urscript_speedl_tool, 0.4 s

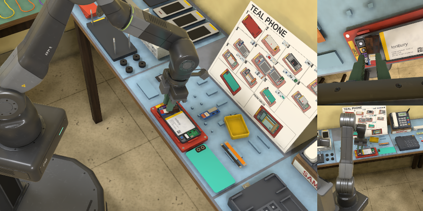R 33 1039 895, -19 98 3, 31 9 -95, 20. Base. Camera 1087, 0 76 65, 100 0 0

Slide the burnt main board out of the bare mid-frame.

speedl(in_tool([-0.003, 0.002, -0.001, 0.02, -0.02, -0.08]), a=5)
rq_move(209)
set_base([0.000, 0.000, 0.000])
